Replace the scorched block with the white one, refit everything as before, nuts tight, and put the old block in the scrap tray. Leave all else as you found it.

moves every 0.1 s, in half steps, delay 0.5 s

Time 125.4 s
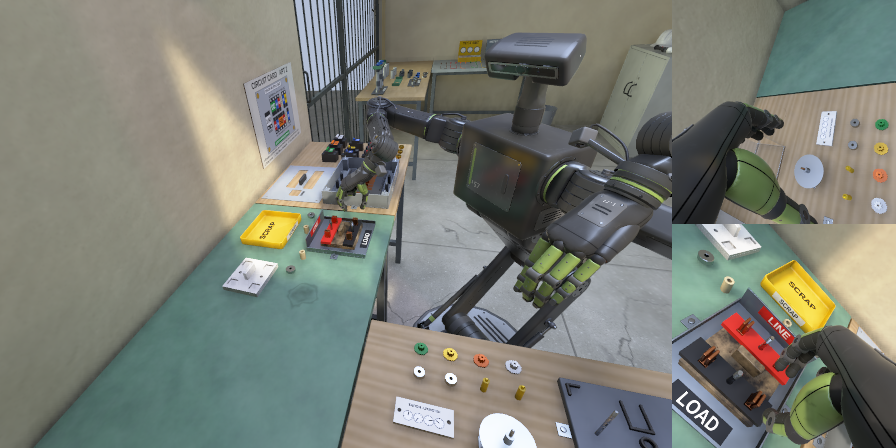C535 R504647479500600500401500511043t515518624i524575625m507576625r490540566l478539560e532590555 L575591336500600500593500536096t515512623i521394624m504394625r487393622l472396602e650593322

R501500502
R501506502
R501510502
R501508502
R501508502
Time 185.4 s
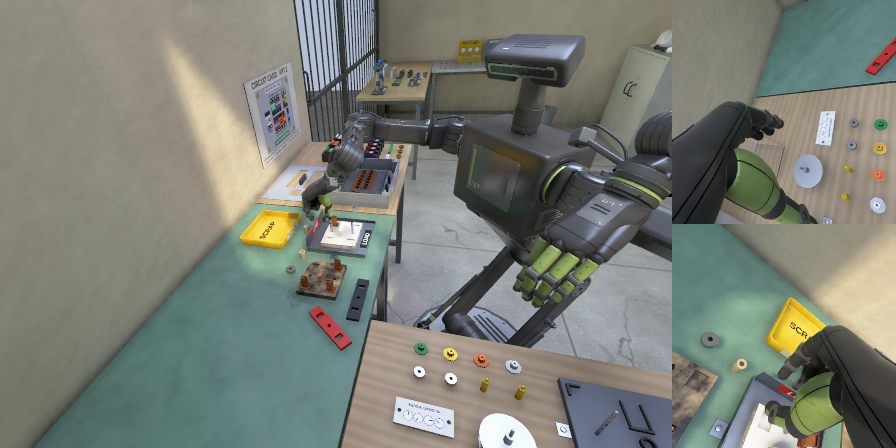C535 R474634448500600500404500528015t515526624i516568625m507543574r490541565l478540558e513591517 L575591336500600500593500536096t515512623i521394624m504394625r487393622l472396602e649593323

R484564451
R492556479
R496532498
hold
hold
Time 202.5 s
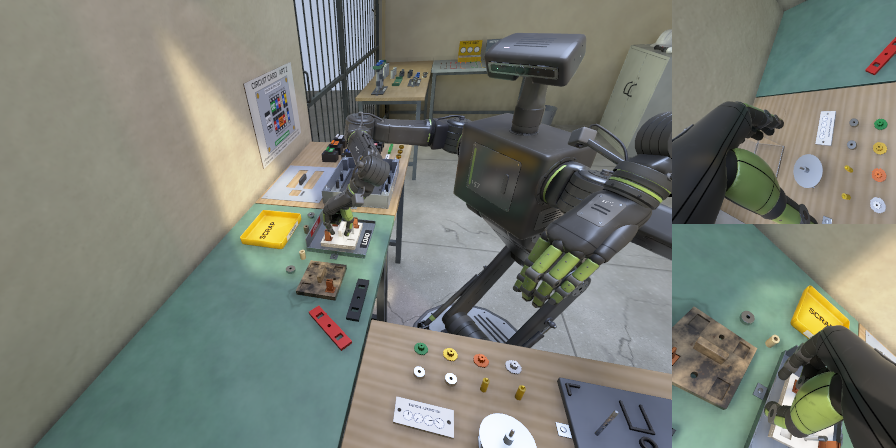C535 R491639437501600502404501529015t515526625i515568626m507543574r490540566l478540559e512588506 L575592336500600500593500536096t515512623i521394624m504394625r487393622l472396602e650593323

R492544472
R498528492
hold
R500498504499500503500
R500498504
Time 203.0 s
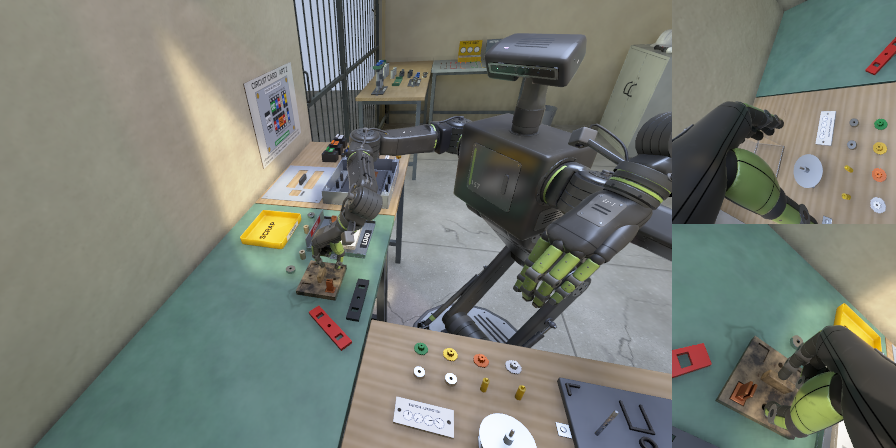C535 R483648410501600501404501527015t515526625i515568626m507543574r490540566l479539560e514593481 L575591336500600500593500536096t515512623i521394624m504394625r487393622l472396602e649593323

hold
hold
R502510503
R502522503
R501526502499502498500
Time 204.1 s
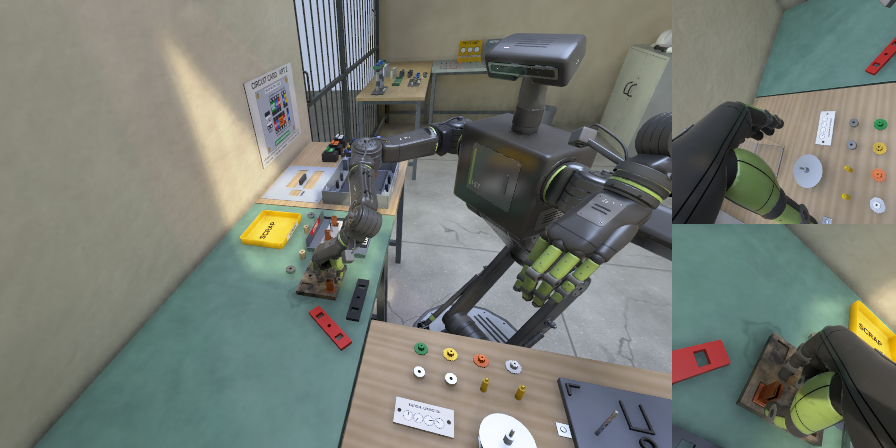C535 R482657407500600500404500528015t515526625i515568626m507543574r490540566l479539560e515599477 L575591336500600500593500536096t515512623i521394624m504394625r487393622l472396602e649593323

hold
Rt500506500i501493500
R501498502t500505500i501493500
Rt500505500i500498500
Rt500503499i500495498
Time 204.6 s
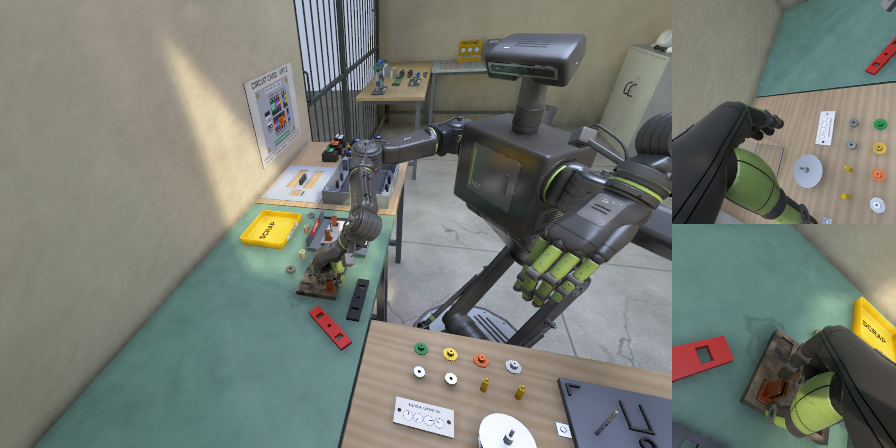C535 R482659407500600500404500528015t515526625i515568626m507543574r490540566l479539560e515600477 L575591336500600500593500536096t515512623i521394624m504394625r487393622l472396602e649593323

Rt501506498i502490497m500500499r500500498l500500499
Rt501510496i502486495m500500497r500500497l500500497
R501496502t501512496l501500497
R501482502m500500497r500500497
R501464502m500500497r500500497l501501497
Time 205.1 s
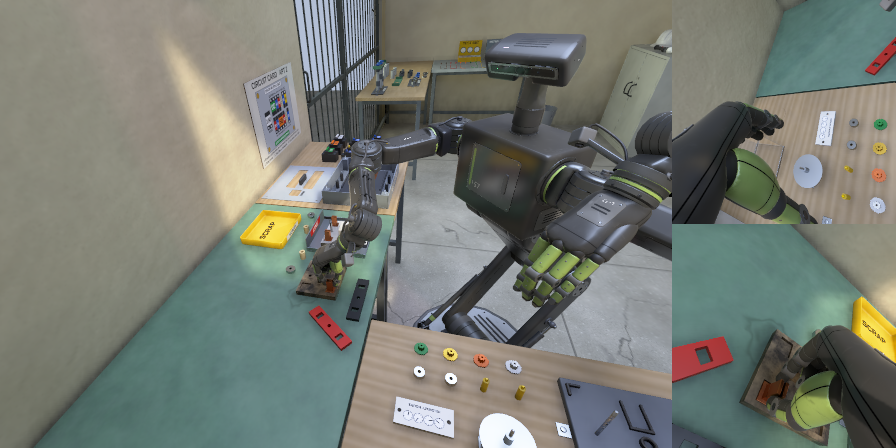C535 R482659407500600500404500528006t515532625i515562627m507543574r490540566l479539560e515600477 L575591336500600500593500536096t515512623i521394624m504394625r487393622l472396602e649593323

R502450503m500500497
R504446510m500500497r500500497e499466503
R510446536m500500497r500500497l500500498
R520450567
R526464592m500500497r500501497l500500498
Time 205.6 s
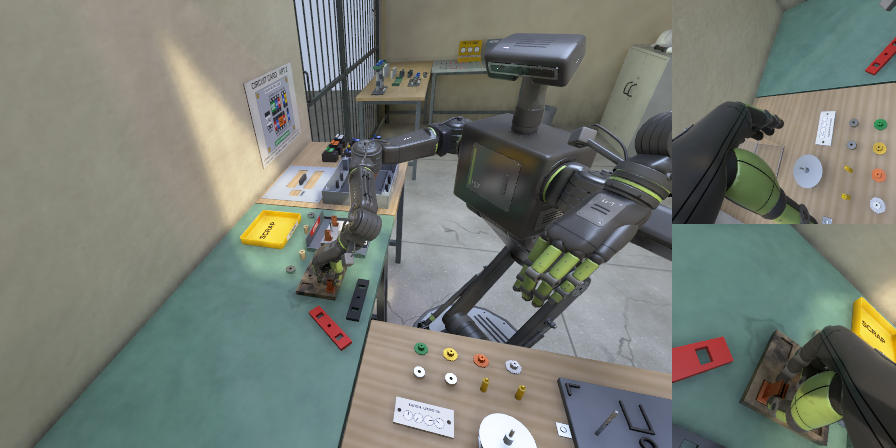C535 R482658407500600500404500528005t515532624i516560626m507543571r490540563l479539557e515600477 L575591336500600500593500536096t515512623i521394624m504394625r487393622l472396602e649593323

R529478604500500500500
R531488608500498500500e495488602
R533492607m500501498r499501499l500501499e502490602
R535500606e508498601
R534508604e514506599
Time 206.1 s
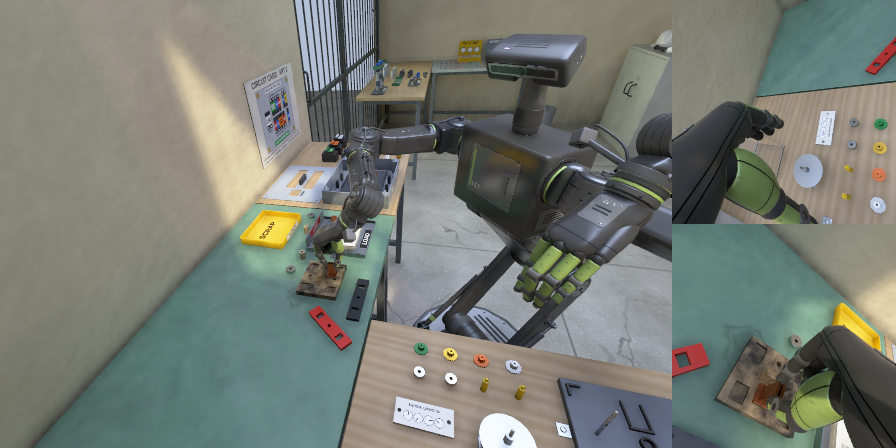C535 R485645414500600500404500528005t515532624i516560625m507544567r491540559l479540553e513592485 L575592336500600500593500536096t515512623i521394624m504394625r487393622l472396602e649593323

R529522597t502512497m500501499r500502499l500501499e519512587
R524534581502498499500
R515542547
R505544516
R501530502
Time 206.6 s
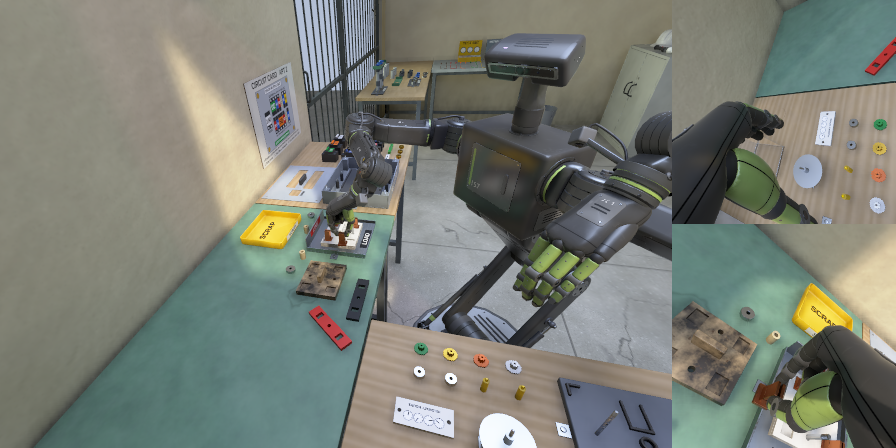C535 R493642443499600499404500527005t515532624i516560625m507544564r490541557l479541552e512589513 L575591337500600500593500536096t515512623i521394624m504394625r487393622l472396602e649593323

R502516499
R503508501
R501504502
hold
hold
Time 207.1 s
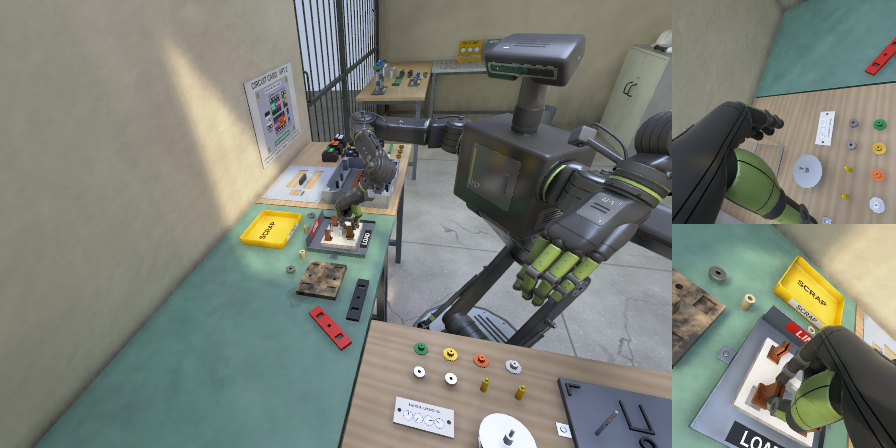C535 R498652459500600500403500526006t515532625i516560625m507545563r490543556l478542551e516595529 L575591337500600500593500536096t515512623i521394624m504394625r487393622l472396602e650593323

hold
R500500504
R497502507499502498500
R496504509500504496500
R496502509500504496500
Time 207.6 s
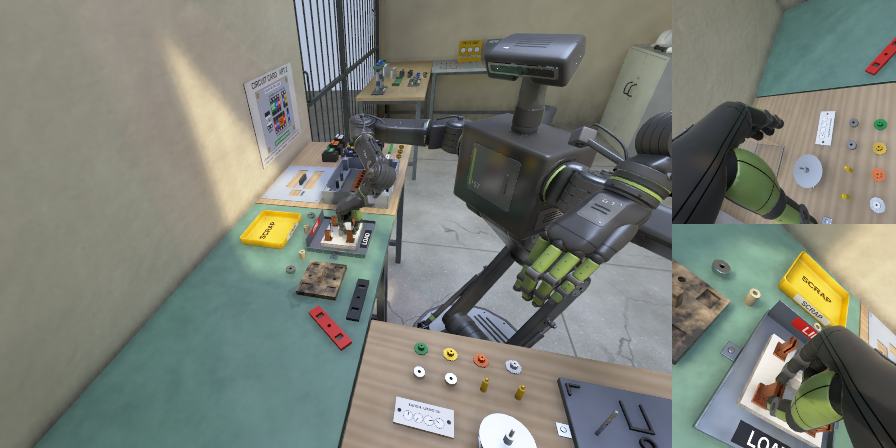C535 R498655459500600500403500526006t515532625i516560625m507545563r490543556l478542551e516596528 L575591337500600500593500536096t515512623i521394624m504394625r487393622l472396602e650593323

R499504506
R499506503499500498500
R501506502
R501498502
hold
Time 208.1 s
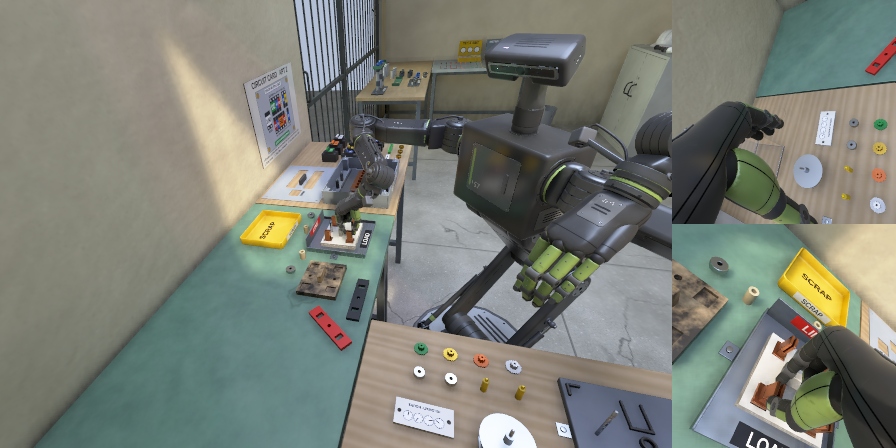C535 R497656460502600500404502528006t515532625i516560625m507545563r490543556l478542551e516597529 L575591336500600500593500536096t515512623i521394624m504394625r487393622l472396602e649593323

hold
hold
Ri502490497
hold
R500498504
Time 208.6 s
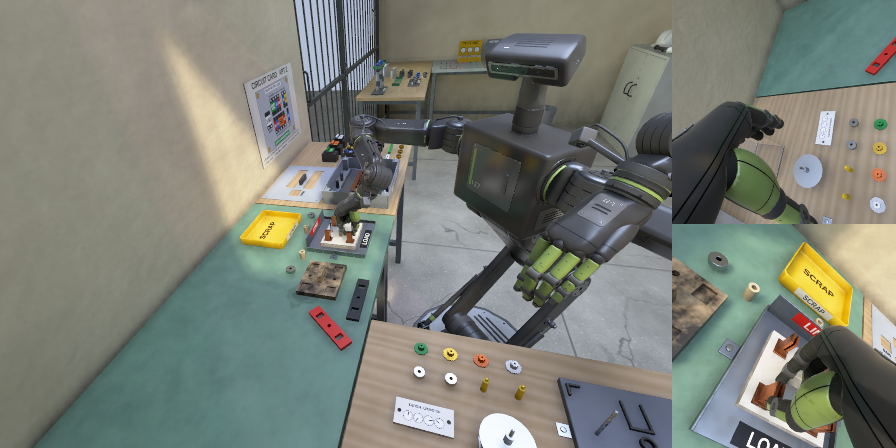C535 R497657460503600500404503528006t515532625i516559625m507545563r490543556l478542551e516597530 L575591336500600500593500536096t515512623i521394624m504394625r487393622l472396602e650593323

R500496504
hold
R501496502501500502500
R500496504504500502500
R500500504502500503500
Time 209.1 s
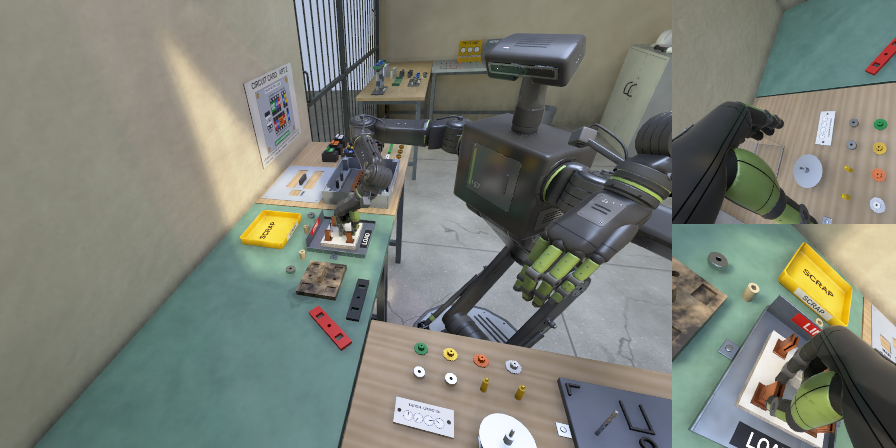C535 R497657460503600500404503528006t515532625i516560626m507545563r490543556l478542551e516597530 L575591336500600500593500536096t515512623i521394624m504394625r487393622l472396602e649593323

R501504502
R501506502
R500498504
R500496504
hold
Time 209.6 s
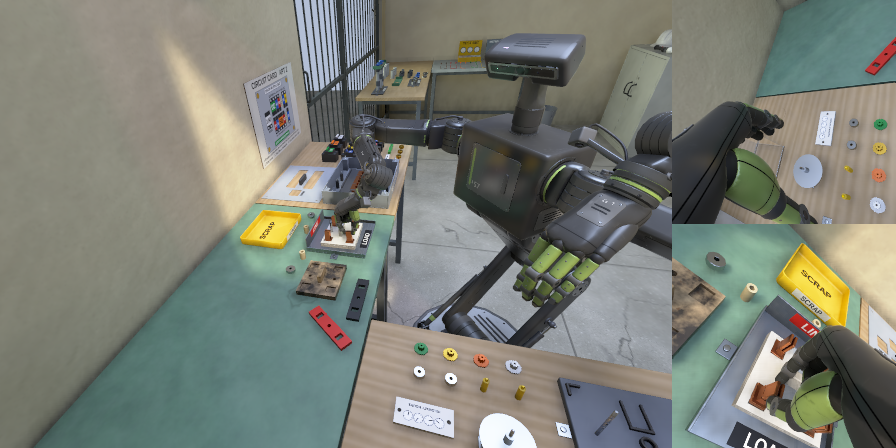C535 R497656461502600501404502528006t516532625i516560626m507545563r490543556l478542551e516597529 L575591336500600500593500536096t515512623i521394624m504394625r487393622l472396602e649593323

hold
hold
hold
hold
R502496503t500513496
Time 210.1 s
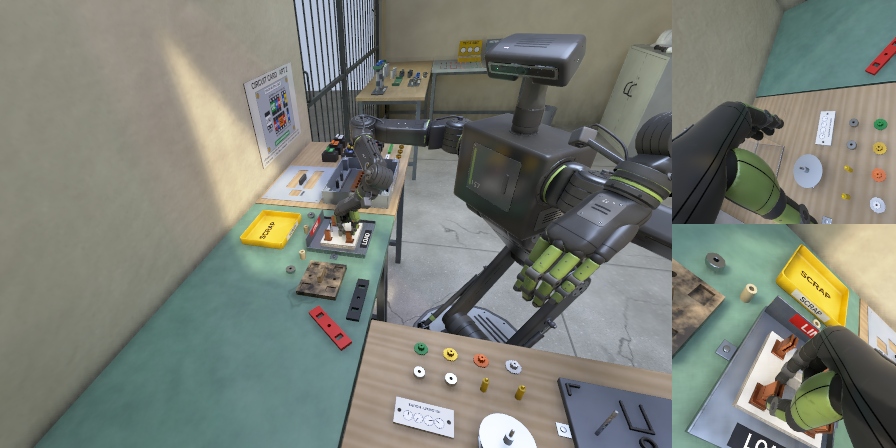C535 R497656461502600501404501528006t516532625i516560626m507545563r490543556l478542551e516597529 L575591337500600500593500536096t515512623i521394624m504394625r487393622l472396602e649593323

R502494503
R503494501505496504500
R503496498511492510500
R503500498508492509500
R501502502
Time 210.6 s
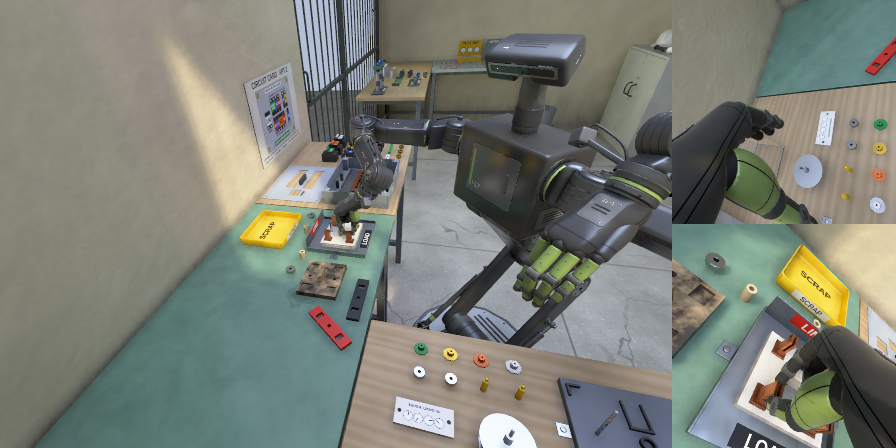C535 R497656460502600501404501528006t516532625i516560626m507545563r490543556l478542551e516597529 L575591336500600500593500536096t515512623i521394624m504394625r487393622l472396602e649593323

R500506504
R500508504
R502498503
R500496504
hold
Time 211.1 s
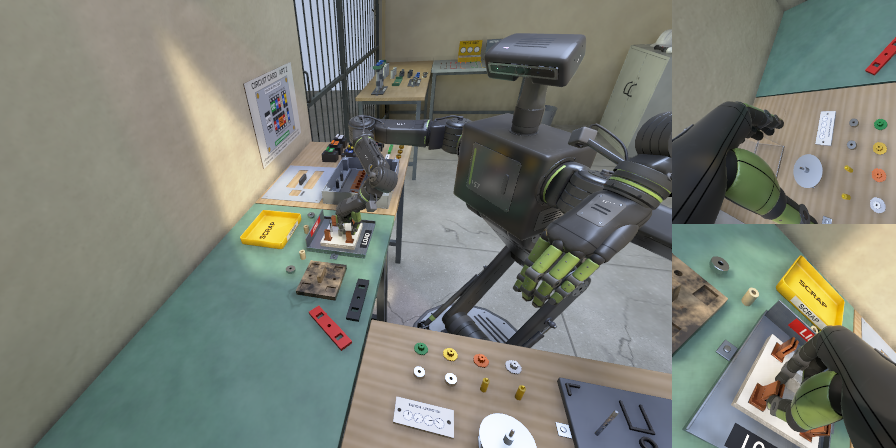C535 R497656460497600506403495524006t515532624i516560626m507545563r490543556l478542551e515597527 L575591336500600500593500536096t515512623i521394624m504394625r487393622l472396602e649593323

hold
hold
hold
hold
hold
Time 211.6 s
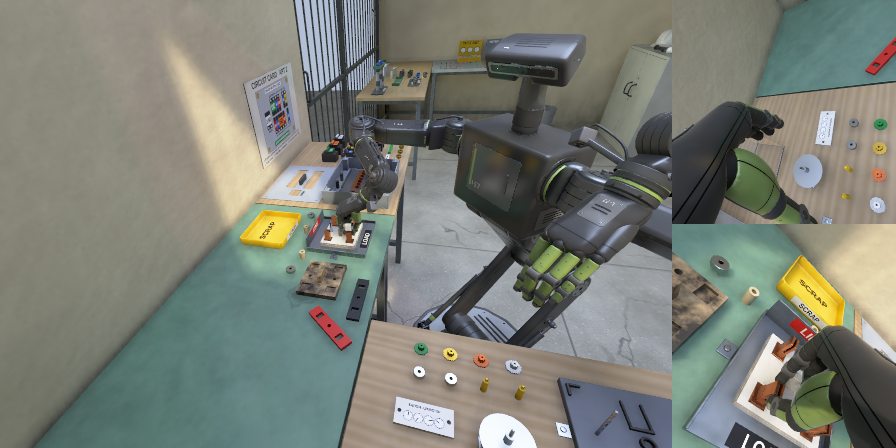C535 R497657460497600506403495524006t515532624i516560626m507545563r490543556l478542551e515597527 L575591336500600500593500536096t515512623i521394624m504394625r487393622l472396602e649593323

R501496502t502512496
R499494503504502500500
R499496503506502499500
R498500501504502500500
R499504503
R502506503
R502498503
hold
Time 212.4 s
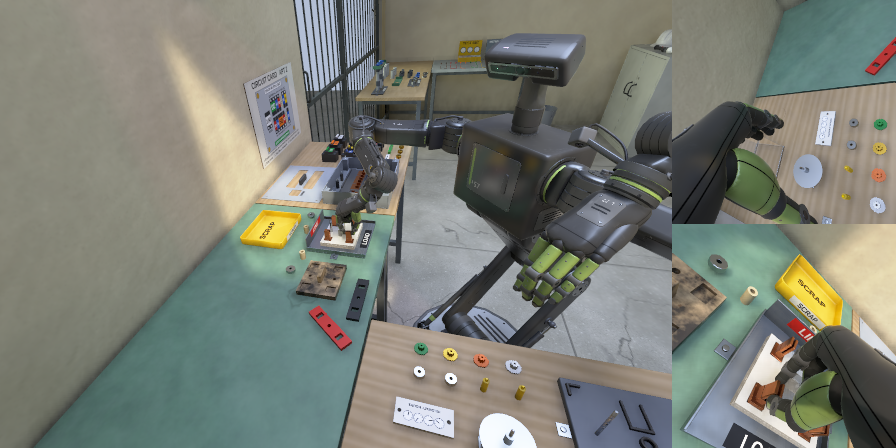C535 R497656460497600508403495525006t516532624i516560626m507545563r490543556l478542551e515597526 L575591337500600500593500536096t515512623i521394624m504394625r487393622l472396602e649593323

hold
hold
hold
hold
Rt500511497
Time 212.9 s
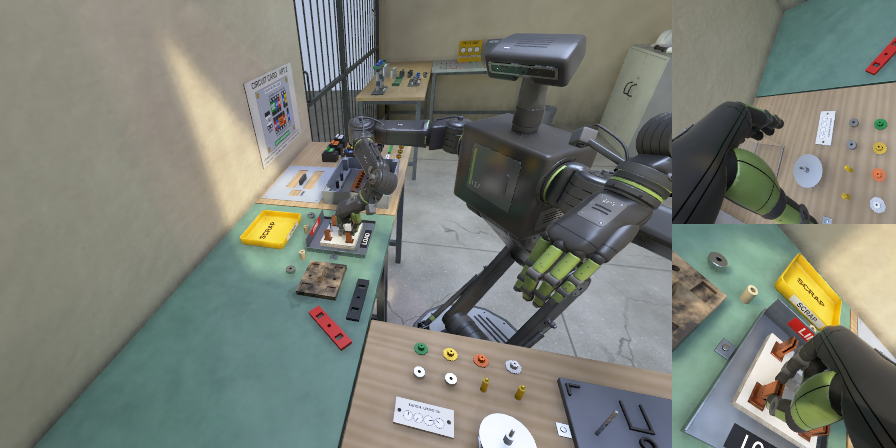C535 R497656460497599510403495525006t516532624i516560626m507545563r490543556l478542551e514597525 L575591336500600500593500536096t515512623i521394624m504394625r487393622l472396602e649593323

Rt500505499i500495499
R499496503t500499500i500501500
Rt500498500i500502500
R502492503t500496500i500504500
R502476503t500494500i500508500m500499503r500498502l500499502
R501462502t499494500i499506500r500499504l500499503
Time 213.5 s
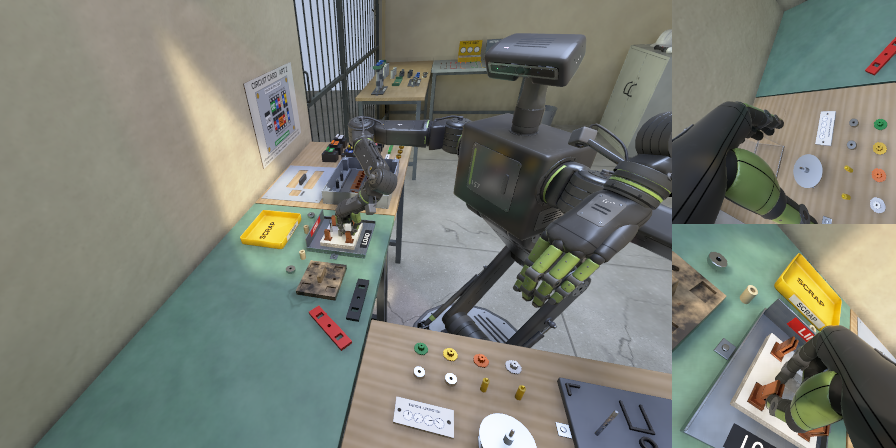C535 R497656460497599510403495525006t516532624i516560626m507545563r490543556l478542551e514597525 L575591336500600500593500536096t515512623i521394624m504394625r487393622l472396602e649593323

R501456502t499498500m500498507r500497505l501498506
R502460503i499500499m499499508r500499506l500500504
R501474502m500498505l500500502
Rm500499503r500500504l500500502
Rm500500502
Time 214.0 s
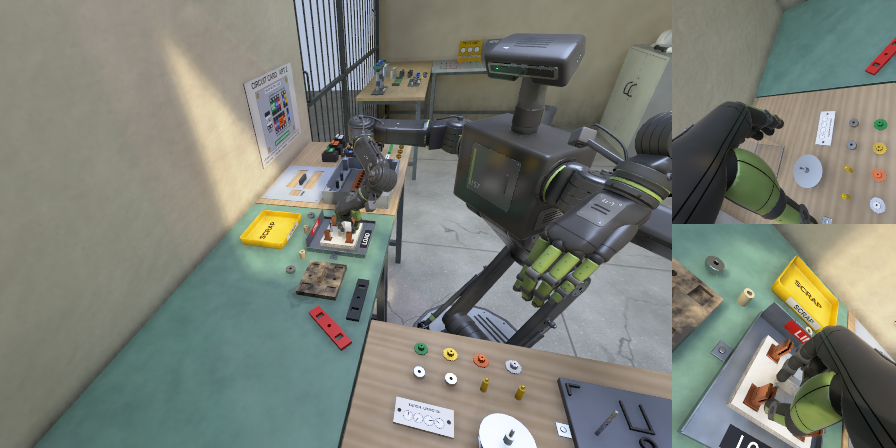C535 R497653460497599510403495525014t516527624i516567626m507545564r490542557l478541552e515596525 L575591336500600500593500536096t515512623i521394624m504394625r487393622l472396602e649593323

Rr500500502
Rl500500502
Rt500496501i500505502m500500505r500500501
Rt499485502i501517502m499503521
Rt500472501i504528501m498524543l501499501
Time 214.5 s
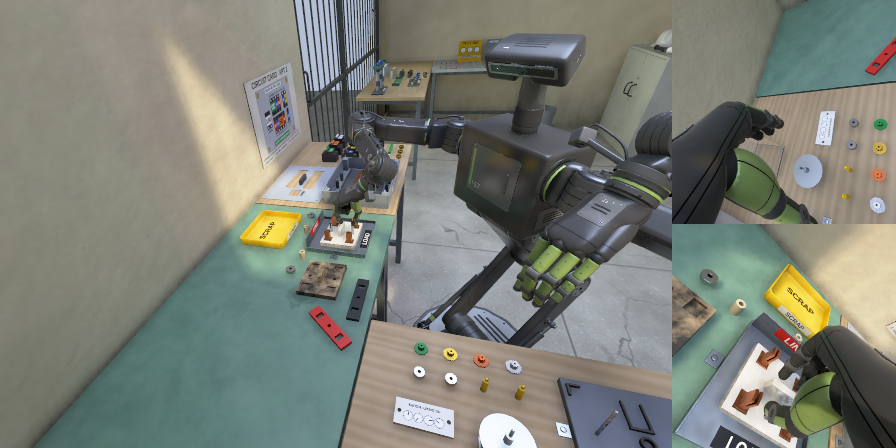C535 R497646460497599510403495525015t515526624i515568625m507542572r490540564l478540557e515593526 L575591336500600500593500536096t515512623i521394624m504394625r487393622l472396602e649593323

Rt500467498i508531498m498552546
Rt500475497i506522497m501560531
Rt500487497i505511497m502540509
Rm502520500
hold
R500496500500498500500t500505501i501495500m500493500
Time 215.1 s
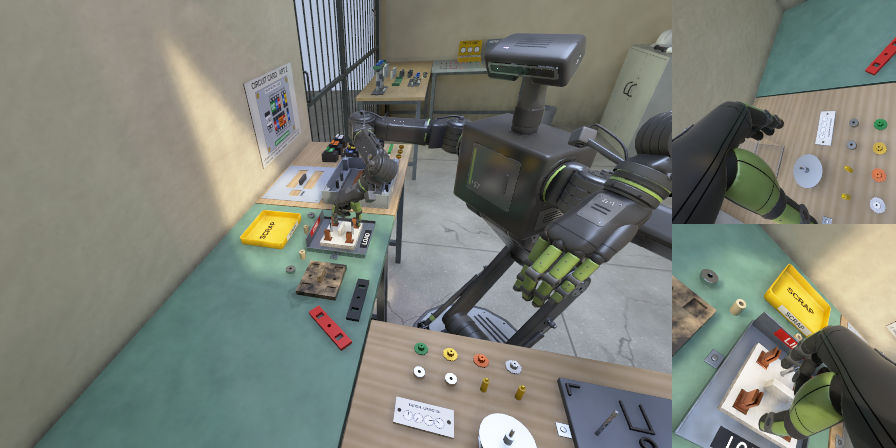C535 R497647460497599510403495525050t515507627i517590627m505552606r490540566l479539559e515593526 L575591336500600500593500536096t515512623i521394624m504394625r487393622l472396602e649593323

R496484486499488498500t500511501i501490500m500488500
R491472466499478498500t500514501m500488500
R480474437497472499500t500513500m500488500
R473482411497472499500t500512500i500493499m500488500e487486445
R470494401497472499500t500512500i500489500m500488500e487492433
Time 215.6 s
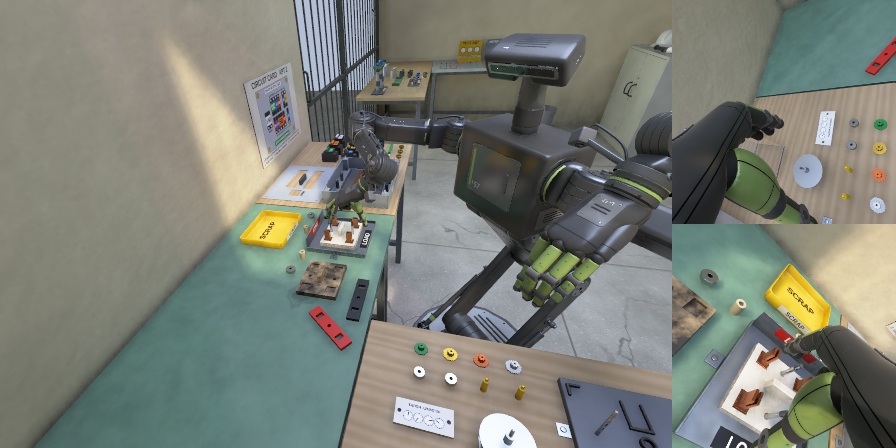C535 R497647460497599510403495525096t515488623i523602625m506606625r490540566l479539560e515593526 L575591336500600500593500536096t515512623i521394624m504394625r487393622l472396602e649593323

R469500400497472499500t500512500i500488500m500489500e489500429
R469508400497472499500t500504500i500489500m500495500e492508430
R470512401496472498500t500503500i500495500m500495500e495510428
R471518403496472498500t500502500i500496500
R471522403497472499500t500503500m500498500
